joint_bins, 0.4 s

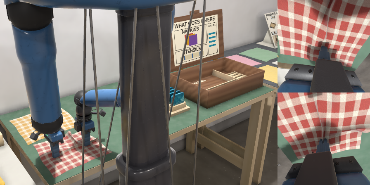R joints -22 7 69 0 -75 -69, 428 -73 813, 0 0 -100, 100 1 0, 2. L joints -22 6 70 0 -75 -68, 427 78 813, 0 0 -100, -100 -1 0, 0. Torso joints 845. Base. Camera -783 507 1678, 73 -53 -42, -59 -81 -1

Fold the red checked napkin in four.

128 128 128 128 128 128 8 128 128 131 128 123 128 33 128 128 128 128
